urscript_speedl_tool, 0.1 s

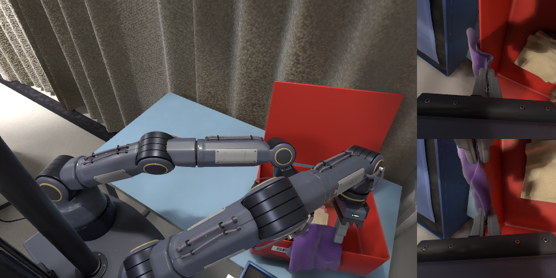R 350 699 310, -10 89 -44, 21 45 87, 4. L 261 687 336, 35 79 -50, 22 45 86, 3. Base. Camera 868, 0 72 70, 100 0 0

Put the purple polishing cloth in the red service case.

speedl(in_tool([-0.008, 0.068, 0.029, 0.13, 0.00, -0.01]), a=5) # right
rq_move(252) # right
speedl(in_tool([0.011, 0.074, 0.020, 0.18, -0.02, -0.07]), a=5) # left
rq_move(251) # left
set_base([0.000, 0.000, 0.00])
